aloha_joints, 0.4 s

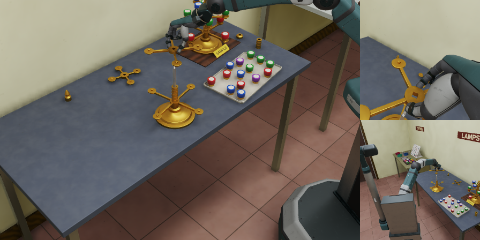R joints 36 41 67 28 34, 684 -417 325, 36 16 -92, 46 -89 3, 19, tips 14 23 124, 15 70 125, 6 45 63. Torso joints 631. Base. Camera 1188 944 1240, -27 -70 -66, -93 36 0
[0.631, 0.724, 1.163, 0.488, 0.596, 0.20, 0.014, 0.023, 0.124, 0.015, 0.070, 0.125, 0.006, 0.045, 0.063, 0.631, 0.000, 0.000, 0.000]

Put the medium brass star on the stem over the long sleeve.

[0.623, 0.749, 1.242, 0.385, 0.596, 0.05, 0.017, 0.047, 0.118, 0.018, 0.047, 0.118, 0.006, 0.045, 0.063, 0.631, 0.000, 0.000, 0.000]
